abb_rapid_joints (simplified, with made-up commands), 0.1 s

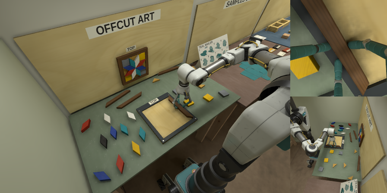R joints 76 41 -100 128 69 -83 56, 424 -85 35, 0 -1 -100, 83 55 -1, 34, tips 0 -22 198, 23 13 200, -19 10 199. Torso joints 433. Base. Camera -1 397 788, 61 -31 -73, -50 -87 -5
MoveAbsJ [76.2,40.6,-100.2,128.0,69.2,-82.5,56.3], v10, fine, tool0;
g_MoveTo 33.7;
Set_thumb [0.0,-22.0,198.4];
Set_index [23.0,13.3,199.8];
Set_middle [-18.7,10.0,198.7];
Set_torso [432.9];
Set_base [0.0,0.0,0.0];

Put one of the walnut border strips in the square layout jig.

MoveAbsJ [76.3,40.8,-100.1,128.2,69.3,-82.6,56.3], v10, fine, tool0;
g_MoveTo 37.1;
Set_thumb [0.0,-24.6,198.4];
Set_index [23.4,13.4,199.5];
Set_middle [-20.1,10.5,198.6];
